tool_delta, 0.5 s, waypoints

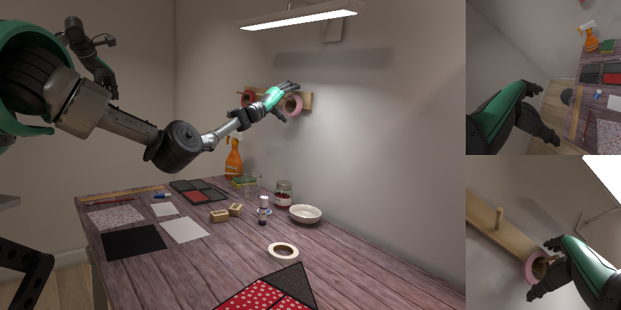R 199 84 1104, 81 27 52, 19 -96 21, 96, tips 15 -12 123, 21 105 124, 4 106 126, -13 107 121, -28 104 102. L -417 88 1036, 0 100 0, -21 0 -98, 96, tips 15 12 123, 21 -106 124, 4 -106 125, -13 -107 122, -28 -104 102. Camera 449, 1 25 97, 100 -5 0

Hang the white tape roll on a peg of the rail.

R493481411517497506500t500501500i500500500m500500500r500500500l500500500 L500500500
